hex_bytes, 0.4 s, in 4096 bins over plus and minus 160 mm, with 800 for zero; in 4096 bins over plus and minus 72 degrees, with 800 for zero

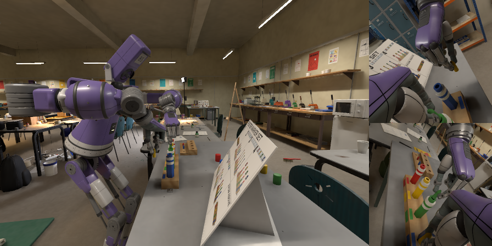R -121 199 623, 0 100 0, 53 0 85, 1, tips 15 35 124, 16 57 126, 7 44 66, -10 41 59. L -69 196 734, 1 100 -9, -31 9 95, 0, tips 15 -37 124, 16 -60 125, 6 -44 67, -10 -41 60. Base. Camera 1181, 0 15 99, 100 1 0

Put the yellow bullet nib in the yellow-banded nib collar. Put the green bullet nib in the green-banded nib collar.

800800800800800800FFF80E8008058008008008008008008008008007FE804839800800800FEC800800800800800800800800800800800800800800800
